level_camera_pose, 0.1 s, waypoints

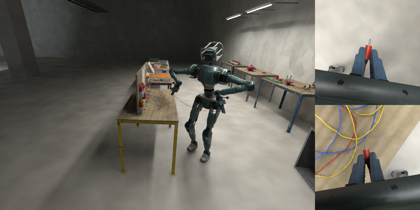R 215 685 2085, -35 87 36, 72 0 69, 11. L 710 685 1523, 32 87 -38, -77 0 -64, 11. Base. Camera 835, 1 38 93, 100 -2 0
R554671771465587536572500569011 L678671631532587462423500436011 B500500500

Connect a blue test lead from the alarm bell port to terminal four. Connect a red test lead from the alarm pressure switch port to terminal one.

R554671771466587536572500569000 L677671631532587462423500436000 B520434397
